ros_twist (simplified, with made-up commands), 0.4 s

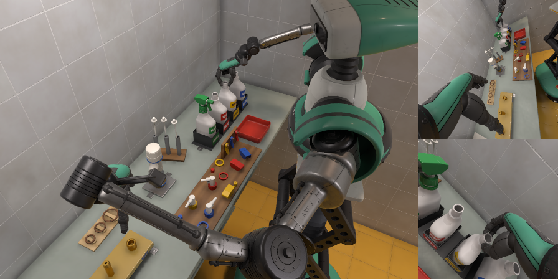R 404 -479 1012, 4 0 -100, 100 -2 4, 18, tips 14 31 125, 24 64 125, 6 63 126, -10 43 56, -22 41 51. L 439 422 1259, 0 1 -100, -35 94 0, 96, tips 15 12 123, 21 -106 124, 4 -106 125, -13 -107 122, -28 -104 102. Base. Camera 156 784 1823, 19 -72 -67, -97 -24 -2

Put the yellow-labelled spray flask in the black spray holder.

right_twist: {linear: {x: -0.003, y: 0.001, z: 0.015}, angular: {x: 0.00, y: 0.00, z: 0.00}}
right_gripper: {position: 0.022}
right_thumb: {thumb_x: -0.002, thumb_y: -0.051, thumb_z: 0.014}
right_index: {index_x: 0.002, index_y: 0.027, index_z: 0.006}
right_middle: {middle_x: 0.001, middle_y: 0.031, middle_z: 0.011}
right_ring: {ring_x: 0.000, ring_y: 0.000, ring_z: 0.000}
right_little: {little_x: 0.000, little_y: 0.000, little_z: 0.000}
left_twist: {linear: {x: 0.000, y: 0.000, z: 0.000}, angular: {x: 0.00, y: 0.00, z: 0.00}}
left_gripper: {position: 0.096}
left_thumb: {thumb_x: 0.000, thumb_y: 0.000, thumb_z: 0.000}
left_index: {index_x: 0.000, index_y: 0.000, index_z: 0.000}
left_middle: {middle_x: 0.000, middle_y: 0.000, middle_z: 0.000}
left_ring: {ring_x: 0.000, ring_y: 0.000, ring_z: 0.000}
left_little: {little_x: 0.000, little_y: 0.000, little_z: 0.000}
cmd_vel: {linear: {x: 0.000, y: 0.000}, angular: {z: 0.000}}
